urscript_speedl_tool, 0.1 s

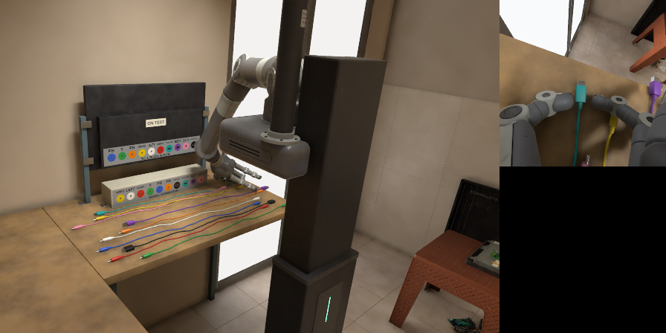R -14 663 1683, 47 70 54, 83 -15 -54, 26, tips 0 -26 158, 30 125 157, 0 24 160, -30 125 157. Base. Camera 675, 3 33 94, 100 -8 0

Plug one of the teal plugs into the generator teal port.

speedl(in_tool([-0.012, -0.002, 0.007, 0.03, 0.01, -0.03]), a=5)
rq_move(226)
set_thumb([0.000, 0.000, 0.000])
set_index([0.000, 0.000, 0.000])
set_middle([0.000, 0.000, 0.000])
set_ring([0.000, 0.000, 0.000])
set_base([0.000, 0.000, 0.00])
